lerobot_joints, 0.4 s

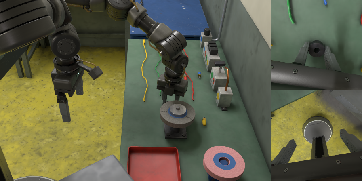R joints 120 9 -107 127 -63 17 -153, 381 -71 253, 0 0 -100, 0 -100 0, 110. L joints 86 12 -126 48 -59 21 28, 655 252 18, 0 0 -100, 97 -26 0, 37. Torso joints 809. Camera 657 -711 842, -12 77 -62, 99 16 1
{"right_j1.pos": 120.5, "right_j2.pos": 9.4, "right_j3.pos": -106.9, "right_j4.pos": 127.1, "right_j5.pos": -62.7, "right_j6.pos": 17.2, "right_j7.pos": -152.6, "right_grip.pos": 100, "left_j1.pos": 86.2, "left_j2.pos": 12.2, "left_j3.pos": -125.9, "left_j4.pos": 48.1, "left_j5.pos": -58.6, "left_j6.pos": 20.8, "left_j7.pos": 27.8, "left_grip.pos": 34, "t1.pos": 808.6}

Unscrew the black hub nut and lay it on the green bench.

{"right_j1.pos": 120.5, "right_j2.pos": 9.4, "right_j3.pos": -106.9, "right_j4.pos": 127.1, "right_j5.pos": -62.7, "right_j6.pos": 17.2, "right_j7.pos": -152.7, "right_grip.pos": 100, "left_j1.pos": 85.7, "left_j2.pos": 11.8, "left_j3.pos": -126.2, "left_j4.pos": 47.2, "left_j5.pos": -58.3, "left_j6.pos": 21.1, "left_j7.pos": 27.6, "left_grip.pos": 47, "t1.pos": 808.5}
